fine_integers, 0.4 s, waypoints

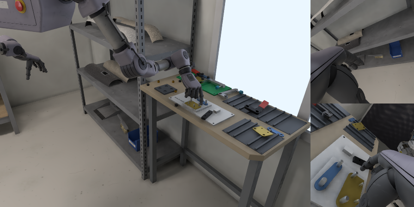R 369 -563 45, -5 0 -100, -54 -84 3, 62, tips 15 -6 124, 25 98 126, 5 43 73, -11 40 65, -27 38 59. L 180 300 116, 0 0 -100, -100 0 0, 96, tips 15 12 123, 26 -105 124, 5 -106 125, -16 -106 122, -40 -102 103. Base. Camera -698 -820 628, 80 35 -49, 40 -92 0
36936,-56255,4510,29980,-8864,-736,6220,1517,-647,12413,2521,9830,12573,500,4317,7344,-1134,4030,6543,-2709,3777,5865,17983,29959,11566,22223,-22190,-30,9600,1502,1199,12308,2592,-10544,12443,500,-10621,12529,-1612,-10634,12168,-3973,-10204,10318,0,0,0

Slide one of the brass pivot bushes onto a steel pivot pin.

41219,-51283,5885,31175,-1920,-511,6160,1503,-557,12398,2473,9828,12574,500,4305,7431,-1148,4049,6556,-2738,3771,5883,17985,29991,11571,22227,-22192,-34,9600,1500,1196,12309,2592,-10541,12444,500,-10618,12530,-1612,-10633,12168,-3972,-10202,10319,1,0,0
